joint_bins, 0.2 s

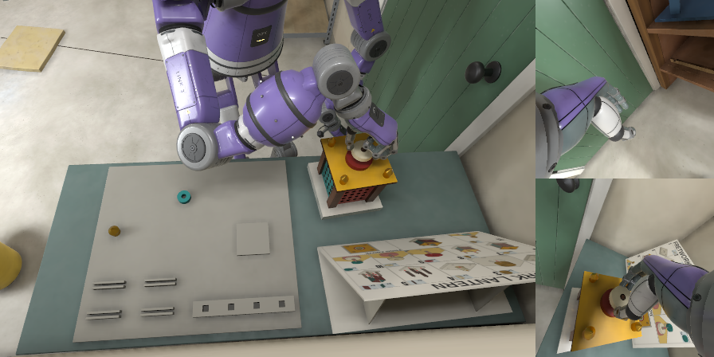R joints 77 14 -49 117 44 -96 23, 448 61 1019, 3 -1 -100, 67 74 1, 40, tips 14 17 124, 24 71 125, 7 73 125, -10 43 56. L joints 31 35 -96 62 -17 -55 158, 168 302 471, -5 -6 -100, -64 -77 8, 40, tips 15 -19 124, 21 -74 125, 4 -74 125, -12 -75 122. Torso joints 449. Base. Camera 682 -299 1572, -41 22 -89, 43 90 2

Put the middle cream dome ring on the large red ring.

126 129 127 128 126 130 127 66 128 128 128 128 128 128 128 128 128 128 128 128 128 128 128 128 128 128 128 107 128 128 128 128 128 128 128 128 128 128 128 128 128 128 128 128
